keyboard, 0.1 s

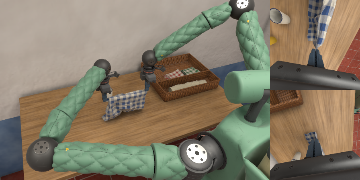R 101 828 1046, -1 100 0, 38 0 -93, 2. L -143 831 943, 1 100 0, 39 -1 -92, 2. Base. Camera 1019, 2 63 78, 100 -4 0

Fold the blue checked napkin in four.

R> d5 f10 s13 x1 L> d5 f10 s13 x1
